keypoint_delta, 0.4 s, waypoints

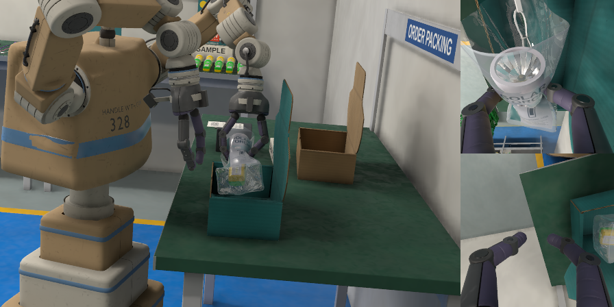R -40 371 1326, 20 98 -6, 29 0 96, 28, tips 0 -23 146, 0 21 146. L 67 419 1560, 0 98 -21, 100 0 0, 31, tips 0 9 145, 0 -38 146. Base. Camera 1347, 2 26 97, 100 -8 0

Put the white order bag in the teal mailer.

R500500500499500496501500504i500500500 L501566507486499491515499490t500480489i500536489 B500500500
